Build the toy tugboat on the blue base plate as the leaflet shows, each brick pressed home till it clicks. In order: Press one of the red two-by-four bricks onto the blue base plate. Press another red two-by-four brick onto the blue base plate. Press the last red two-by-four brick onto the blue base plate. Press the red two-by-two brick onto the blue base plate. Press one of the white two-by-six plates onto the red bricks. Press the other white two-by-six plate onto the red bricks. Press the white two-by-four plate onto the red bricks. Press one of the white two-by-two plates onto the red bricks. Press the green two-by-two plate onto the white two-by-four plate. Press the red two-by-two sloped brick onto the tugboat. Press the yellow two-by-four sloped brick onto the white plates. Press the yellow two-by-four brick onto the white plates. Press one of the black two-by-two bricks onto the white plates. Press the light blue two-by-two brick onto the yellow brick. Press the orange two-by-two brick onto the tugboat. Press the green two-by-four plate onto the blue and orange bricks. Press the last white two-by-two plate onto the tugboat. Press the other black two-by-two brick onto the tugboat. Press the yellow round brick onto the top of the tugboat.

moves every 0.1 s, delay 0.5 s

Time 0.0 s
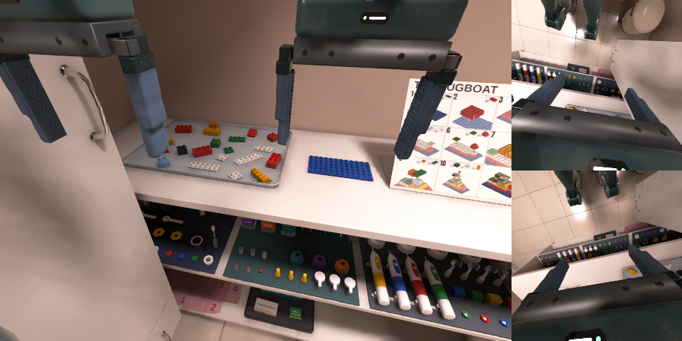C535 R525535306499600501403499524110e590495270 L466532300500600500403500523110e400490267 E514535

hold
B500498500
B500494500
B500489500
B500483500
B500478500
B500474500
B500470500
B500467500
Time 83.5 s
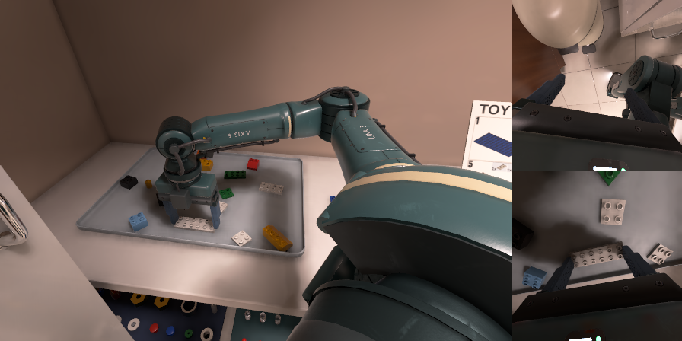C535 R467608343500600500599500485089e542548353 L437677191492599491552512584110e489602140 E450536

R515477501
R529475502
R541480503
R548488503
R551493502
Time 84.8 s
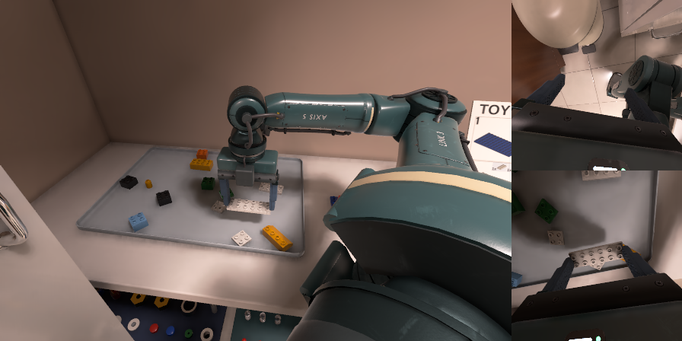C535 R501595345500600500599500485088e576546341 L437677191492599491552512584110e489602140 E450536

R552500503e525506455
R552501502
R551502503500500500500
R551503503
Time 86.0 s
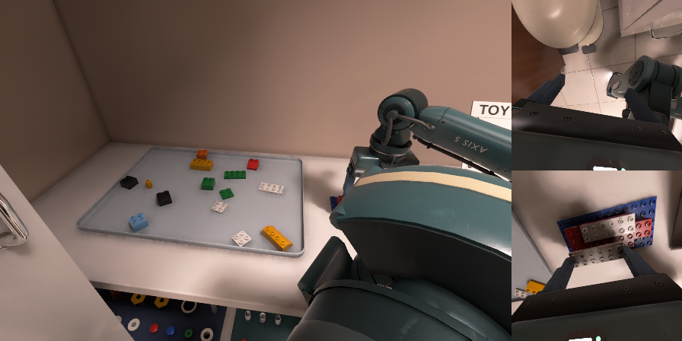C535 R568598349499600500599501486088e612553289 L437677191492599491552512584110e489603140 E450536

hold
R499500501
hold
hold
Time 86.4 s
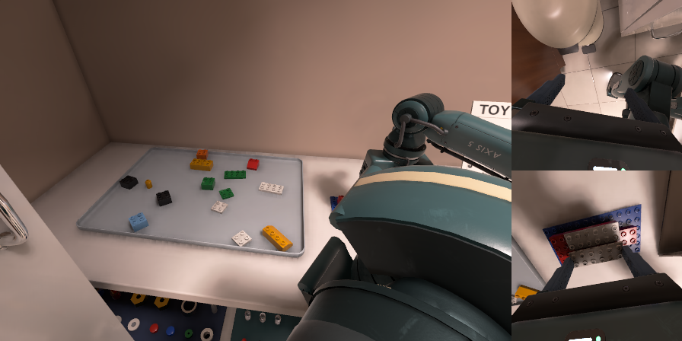C535 R573599350500600500599500486088e612553286 L437677191492599491552512584110e489602140 E450536

hold
R500501498
R500503497500501500500
R500505498
R500506500
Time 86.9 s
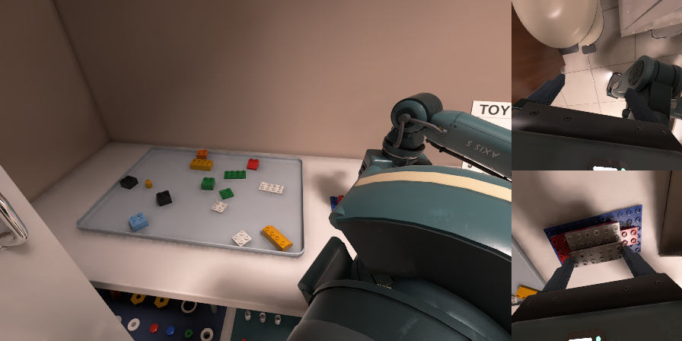C535 R573599350500600500599500486088e612553286 L437677191492599491552512584110e489602140 E450536

R500505501
R500504500
R499502500
hold
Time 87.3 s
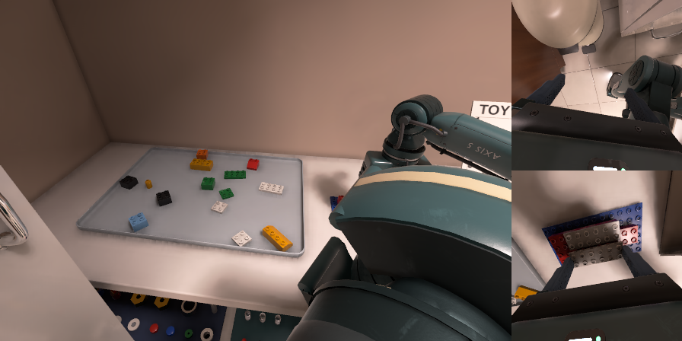C535 R573600349500600500599500485088e612553285 L437677191492599491552512584110e489602140 E450536

hold
R501501501
R501504500
R501507500
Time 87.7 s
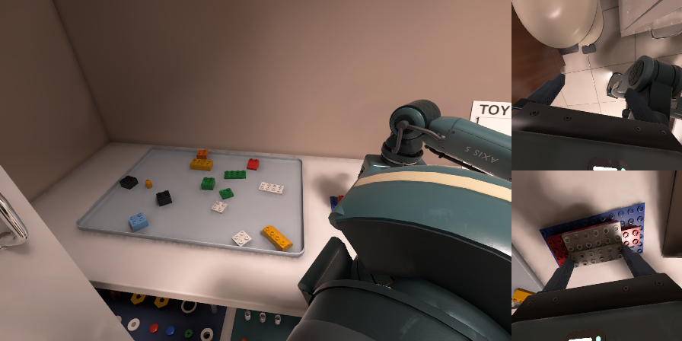C535 R573602349500600500599500485088e612553285 L437677191492599491552512584110e489602140 E450536

R501510499
R501513499499500500500
R502516499
R502518499
R502517499
hold
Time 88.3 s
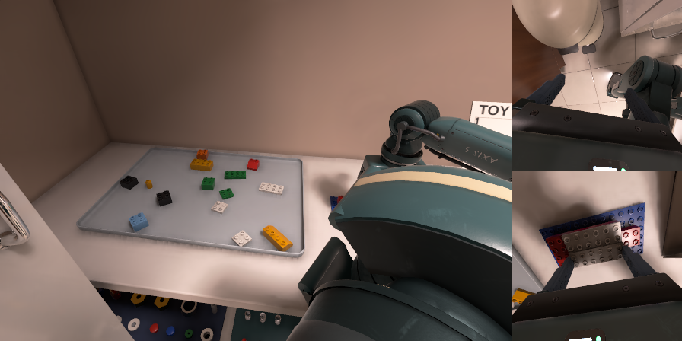C535 R573602349500600501599500485088e613553285 L437677192492599491552512584110e489602141 E450536

hold
R501508499e499504502
R500501500498500499510
R500500500498500499506
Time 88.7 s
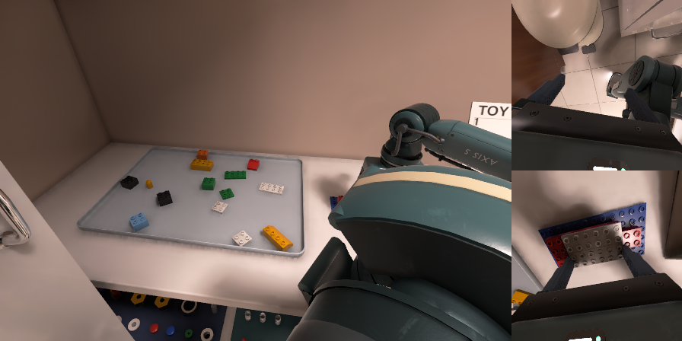C535 R573603350500600501599501485089e613553286 L437678192492599491552512584110e489603141 E450536

hold
hold
R500499500
R500491500
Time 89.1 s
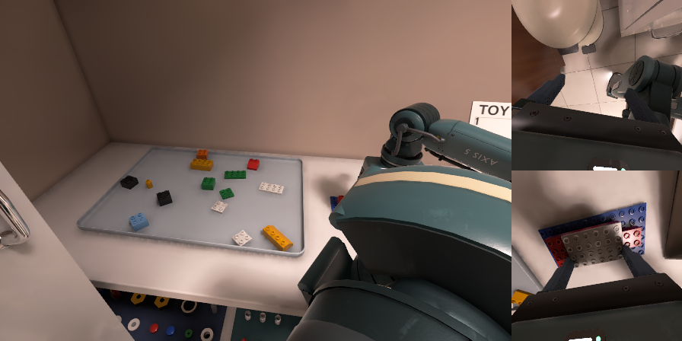C535 R573603349500600501599500485089e613553285 L437677192492599491552512584110e489602141 E450536

R497484501
R482486508500501500500
R465491516500502500500e493499536
R455495521500503500500e488499547
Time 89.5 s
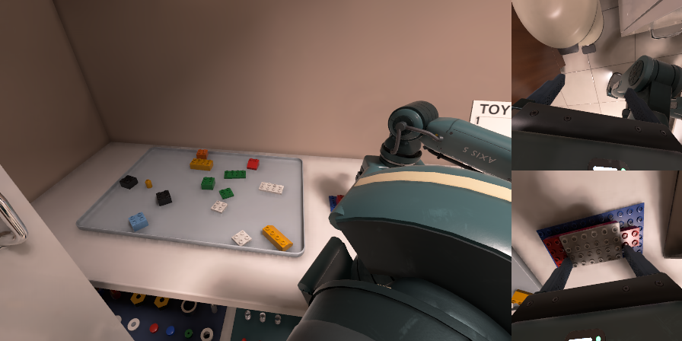C535 R573603349500600500599500485095e612553286 L437677191492599491552512584110e489602140 E450536

R452498522501503500468e483496550
R451499522500503500500e479496550
R450500522500504500500
R450501522501504500500
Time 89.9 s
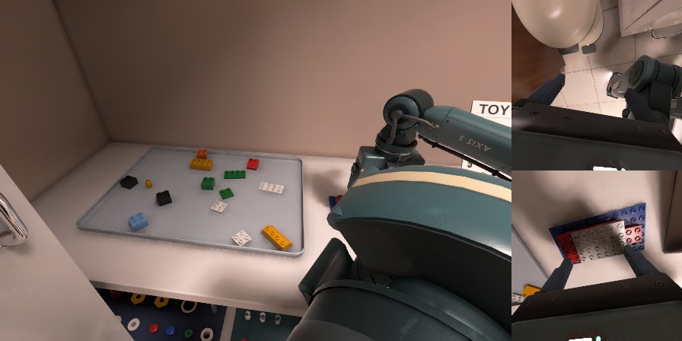C535 R567598352500600500599500484094e612552289 L437677191492599491552512584110e489602140 E450536

R451502521501503501500
R451502522500503501500
R452504522500503500500
R456506519501503500500
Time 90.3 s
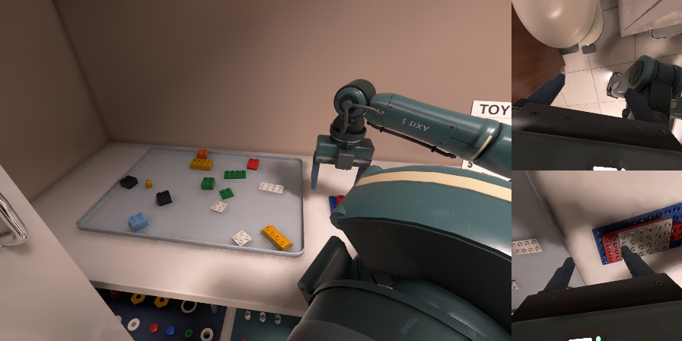C535 R546597361501600499598499479081e605551310 L437677191492599491552512584110e489603140 E450536

R464507516501503500500
R480505509
R494502503
R500500500500500501500
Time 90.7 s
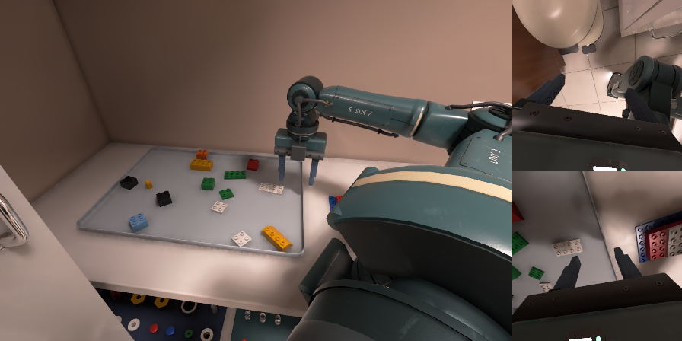C535 R525597370500600499597500474062e591547330 L437677191492599491552512584110e489603140 E450536

hold
R500501500
R501509501
R501517501
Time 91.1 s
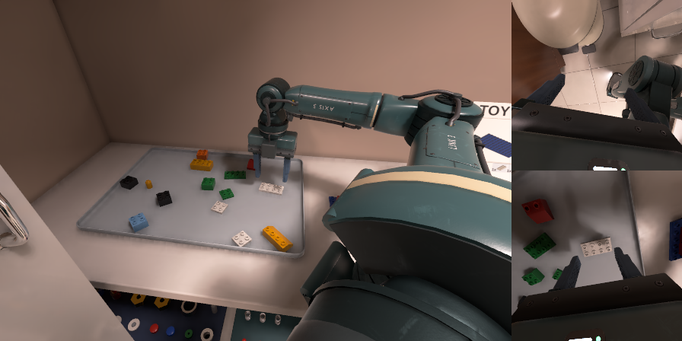C535 R512600375501600500596499471062e579546340 L437677191492599491552512584110e489603140 E450536

R500519500
R500516500
R500511500
R500506500
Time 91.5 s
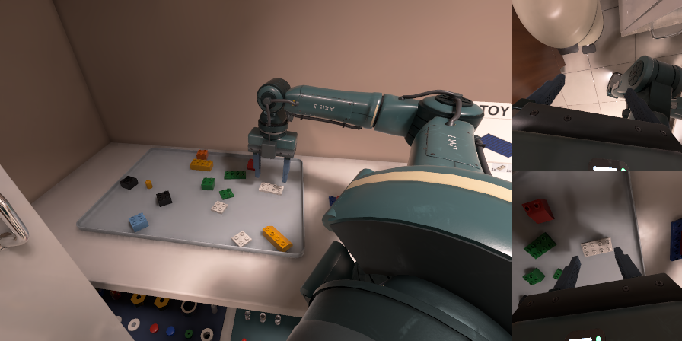C535 R512600376500600500596500471062e579546340 L437677191492599491552512584110e489603140 E450536

hold
hold
R500500500500499500483
hold
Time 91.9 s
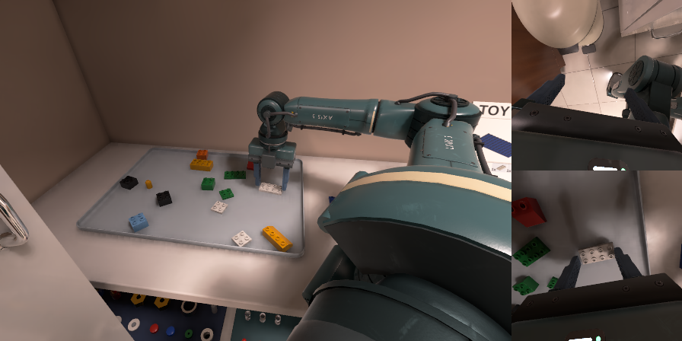C535 R512608376500600500596500471062e578547340 L437677191492599491552512584110e489603140 E450536

R500500500500500500500
hold
hold
hold
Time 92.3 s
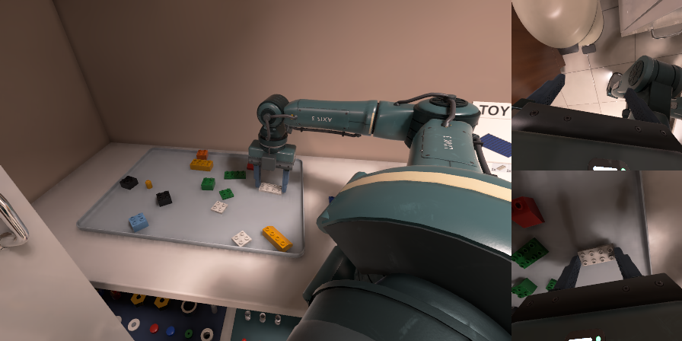C535 R512609376500600500596500471062e578547340 L437677191492599491552512584110e489603140 E450536

hold
hold
hold
R501500500
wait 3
R500493500
R501485499500498500500
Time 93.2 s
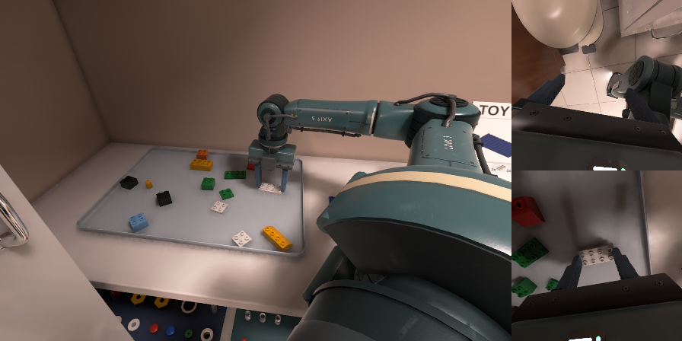C535 R512608376500600500596500472056e578547340 L437677191492599491552512584110e489603140 E450536

R509478496500489500500
R517476492500479500500
R525480489500472500500
R528486487499468500500e523503480
R531492486499466500500e524505477
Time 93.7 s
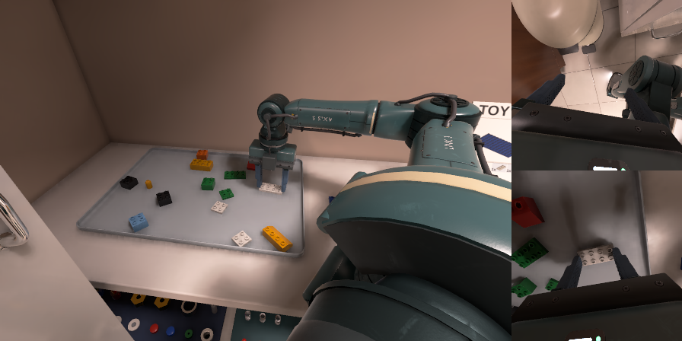C535 R512607376500600500596500472056e579547340 L437677191492599491552512584110e489603140 E450536

R532495486499466500500e524506475
R532498485500466500500e523506473
R532500485500465500500e521505473
R532501486499465500500e521503472
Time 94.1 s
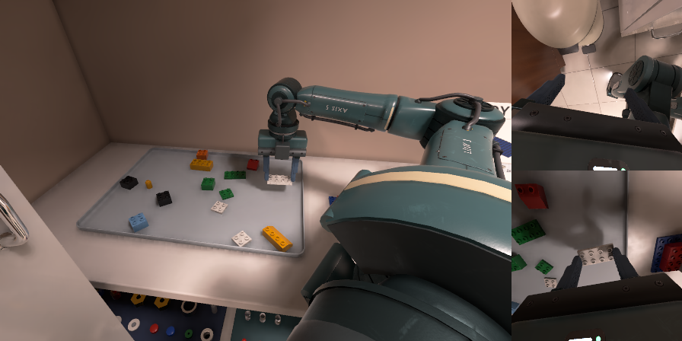C535 R519598373500600501600500499056e585546336 L437677191492599491552512584110e489603140 E450536

R532502485499466500500e518505471
R532503485499466500500
R531505486500466500500
R530508486500466500500
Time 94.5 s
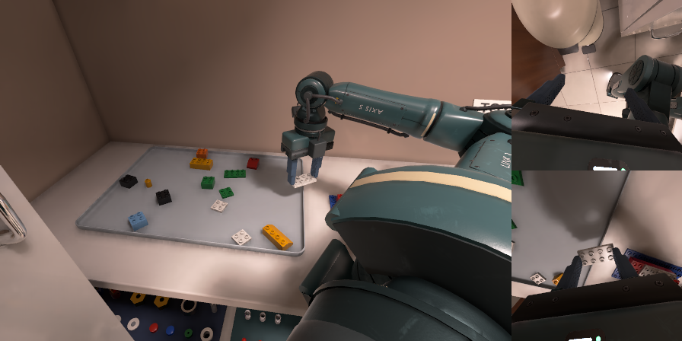C535 R533595367500600500588500547056e595548325 L437676191492599491552512584110e489602140 E450536

R526508488500470500500e510504474
R516506493499482500500
R506502498499493500500
hold
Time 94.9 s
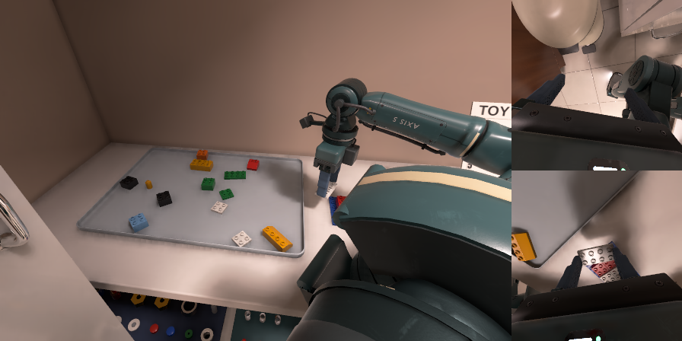C535 R545596361500600500559500581056e604551312 L437677191492599491552512584110e489602140 E450536

hold
R498501500501501500500
R496503501502501500500
R497505501
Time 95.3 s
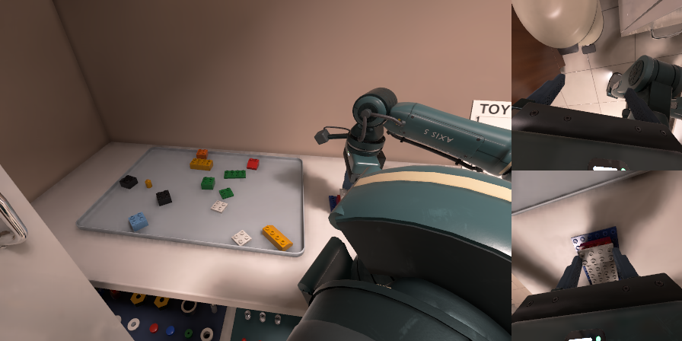C535 R557599356500600500516500599056e609551301 L437677191492599491552512584110e489602140 E450536

R499506500
R500506500
R500504500
R500502499
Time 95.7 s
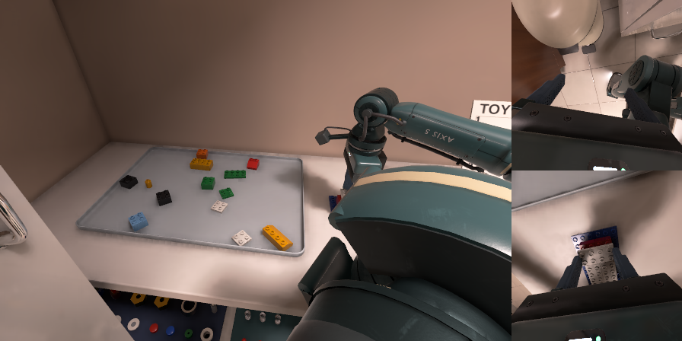C535 R557599356500600500515500599056e609551301 L437677191492599491552512584110e489602140 E450536

hold
hold
R502502501
R501505501
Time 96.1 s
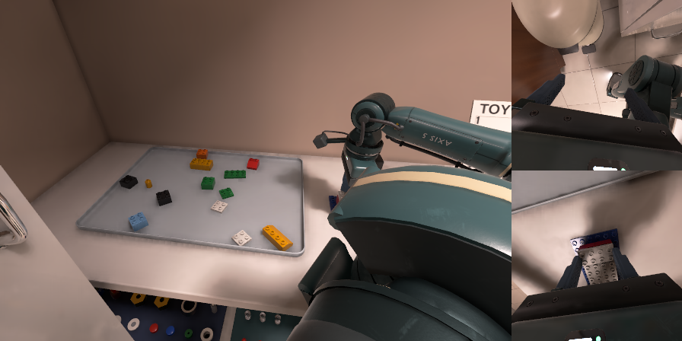C535 R557601356500600501515499599056e609551301 L437677191492599491552512584110e489602140 E450536

R501507500
R501509499
R501512499
R501514499
R502514499
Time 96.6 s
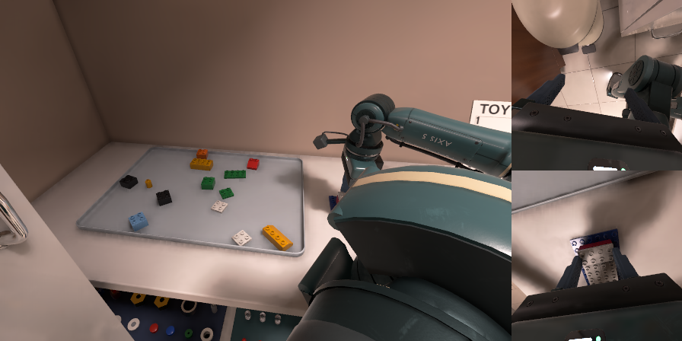C535 R557602356500600501515499599056e609551301 L437677191492599491552512584110e489602140 E450536

R502515499
hold
hold
R501508499
